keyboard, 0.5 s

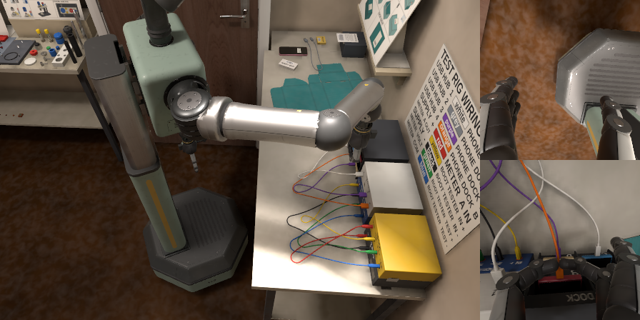R 378 985 792, 0 100 6, 2 -6 100, 0, tips 0 -11 129, 23 84 142, 0 6 131, -23 84 142. L -287 1421 1128, 0 100 0, 36 0 -93, 126, tips 0 76 145, 23 -74 147, 0 -74 147, -23 -74 147. Base. Camera 1891, -2 79 62, 100 2 0

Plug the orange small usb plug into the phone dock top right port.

R> a6 r8 z14 thumb 0 -4 1 index 0 10 -7 middle 0 7 1 ring 0 10 -8
